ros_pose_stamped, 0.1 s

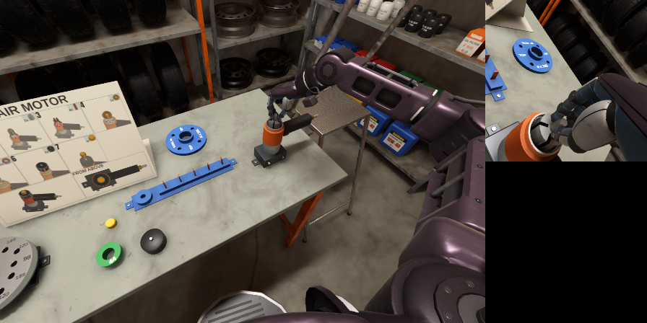R 550 -246 187, 3 5 -100, 78 62 6, 2, tips 13 32 104, 22 48 106, 5 44 104, -9 36 47, -18 35 43. Base. Camera 124 -24 581, 59 -17 -79, -28 -96 0
pose: {position: {x: 0.5505, y: -0.2465, z: 0.1867}, orientation: {x: 0.436, y: 0.899, z: 0.029, w: 0.005}}
gripper: {position: 0.0018}
thumb: {thumb_x: 0.0130, thumb_y: 0.0316, thumb_z: 0.1041}
index: {index_x: 0.0216, index_y: 0.0479, index_z: 0.1060}
middle: {middle_x: 0.0047, middle_y: 0.0442, middle_z: 0.1043}
ring: {ring_x: -0.0089, ring_y: 0.0359, ring_z: 0.0471}
little: {little_x: -0.0184, little_y: 0.0347, little_z: 0.0428}
base: {forward: 0.0000, left: 0.0000, turn_left: 0.000}

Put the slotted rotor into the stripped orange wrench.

pose: {position: {x: 0.5505, y: -0.2473, z: 0.1819}, orientation: {x: 0.437, y: 0.899, z: 0.030, w: 0.004}}
gripper: {position: 0.0000}
thumb: {thumb_x: 0.0176, thumb_y: 0.0444, thumb_z: 0.0992}
index: {index_x: 0.0177, index_y: 0.0350, index_z: 0.1008}
middle: {middle_x: 0.0047, middle_y: 0.0435, middle_z: 0.1039}
ring: {ring_x: -0.0087, ring_y: 0.0357, ring_z: 0.0469}
little: {little_x: -0.0178, little_y: 0.0339, little_z: 0.0436}
base: {forward: 0.0001, left: -0.0001, turn_left: 0.000}
